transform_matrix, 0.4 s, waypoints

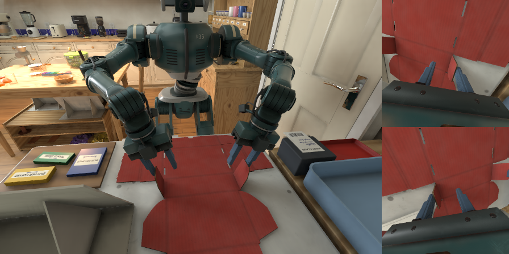R 611 -114 77, 0 31 -95, 0 95 31, 52. L 610 110 75, -1 -29 -96, -1 96 -29, 48. Base. Camera 981 -83 448, -83 10 -54, 12 99 1
right matrix: -1.000 -0.004 0.003 0.611 -0.003 0.951 0.308 -0.114 -0.005 0.308 -0.951 0.077; gripper: 0.052
left matrix: -1.000 -0.005 -0.011 0.610 -0.002 0.956 -0.292 0.110 0.013 -0.292 -0.956 0.075; gripper: 0.048
base: 0.000 0.000 0.000

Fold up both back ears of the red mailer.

right matrix: -1.000 -0.003 0.001 0.611 -0.002 0.924 0.383 -0.078 -0.002 0.383 -0.924 0.066; gripper: 0.040
left matrix: -1.000 -0.006 -0.012 0.610 -0.001 0.930 -0.369 0.074 0.013 -0.369 -0.930 0.064; gripper: 0.041
